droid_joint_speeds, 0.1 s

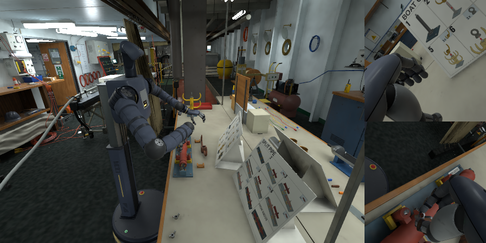R joints 50 39 -77 111 88 -67 -59, 340 -56 102, 0 -1 -100, -51 86 -1, 2, tips 16 35 124, 16 59 125, 6 45 63, -10 43 56, -22 41 51. L joints -1 71 -32 128 -6 -46 67, 472 310 153, 40 9 -91, -91 16 -38, 63, tips 15 -8 124, 20 -86 125, 4 -86 125, -12 -87 121, -27 -88 110. Torso joints 789. Base. Camera 469 -1066 708, -10 92 -37, 100 9 -3

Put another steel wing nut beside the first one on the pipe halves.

[-0.02, -0.04, 0.01, -0.06, 0.07, 0.00, -0.10, 1.00, 0.000, 0.000, 0.000, 0.000, 0.000, 0.000, 0.000, 0.000, 0.000, 0.000, 0.000, 0.000, 0.000, 0.000, 0.000, 0.00, 0.01, 0.00, -0.02, 0.01, 0.02, 0.01, 0.33, 0.000, 0.000, 0.000, 0.000, 0.000, 0.000, 0.000, 0.000, 0.000, 0.000, 0.000, 0.000, 0.000, 0.000, 0.000, 0.000, 0.000, 0.000, 0.00]
